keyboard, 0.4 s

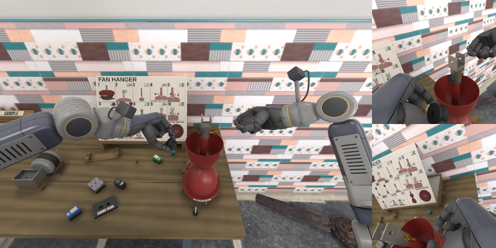R 148 311 409, -86 49 -11, 5 30 95, 6, tips 17 32 107, 18 63 108, 7 43 74, -10 40 66, -22 39 59. L -47 328 358, 56 83 -6, -34 16 -93, 13, tips 15 -28 124, 15 -65 125, 7 -45 64, -10 -42 57, -22 -42 52. Base. Head 0 36. Camera 1379, 0 59 81, 100 0 0

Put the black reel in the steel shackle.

R> x1 L> d55 r80 w29 k8 q10 l18 x13 thumb -1 0 0 middle 0 0 -1 little 0 0 -1
